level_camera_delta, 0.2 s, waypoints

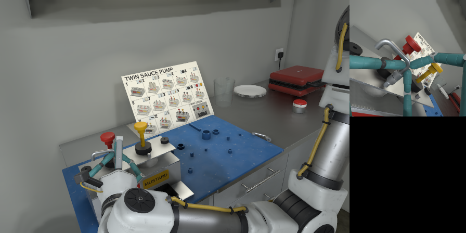R -179 332 518, -24 -3 97, 94 -27 23, 7, tips 0 -11 167, 9 5 167, -9 4 167. Base. Camera 525, -2 43 90, 100 6 0

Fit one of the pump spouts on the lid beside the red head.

R499505500500499500493t500505498i495494495m502495498 B500500500
